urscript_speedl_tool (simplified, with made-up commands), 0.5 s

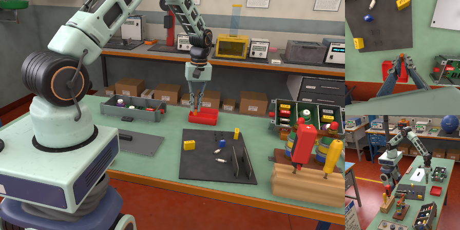R 109 445 967, 0 100 0, -100 0 -9, 11. Base. Camera 555, 1 45 89, 100 -3 0

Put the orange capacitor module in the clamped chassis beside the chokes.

speedl(in_tool([-0.149, 0.188, -0.018, 0.00, 0.00, 0.22]), a=5)
rq_move(255)
set_base([0.000, 0.000, 0.000])
